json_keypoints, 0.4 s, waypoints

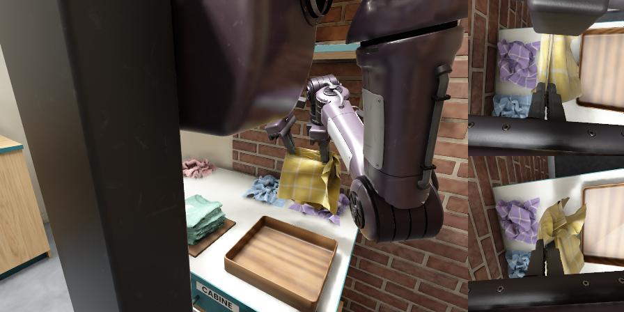R 491 -67 305, 35 -7 -93, -94 -1 -35, 3. L 492 35 307, 33 -35 -88, -94 1 -35, 3. Base. Camera -229 -210 530, 79 52 -32, 55 -83 1
{"right": {"points": [449.5, -58.7, 416.8, 502.0, -66.5, 308.6, 480.9, -66.7, 300.7]}, "left": {"points": [452.8, 77.6, 412.0, 481.4, 35.5, 302.8, 502.6, 35.3, 310.7]}, "base": [0.0, 0.0, 0.000]}

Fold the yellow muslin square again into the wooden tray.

{"right": {"points": [478.7, -60.4, 380.4, 531.0, -68.8, 272.0, 509.2, -68.7, 264.0]}, "left": {"points": [482.1, 77.6, 374.8, 509.9, 34.7, 265.6, 531.7, 34.5, 273.7]}, "base": [-0.1, -0.1, 0.000]}
